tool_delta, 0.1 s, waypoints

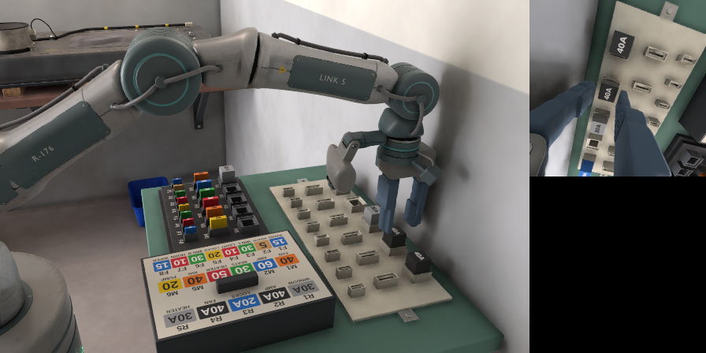R 225 467 716, 0 100 0, -96 0 -28, 37. Base. Camera 1336, 0 46 89, 100 0 0

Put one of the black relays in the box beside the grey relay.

R500496526499500500500 B500499500
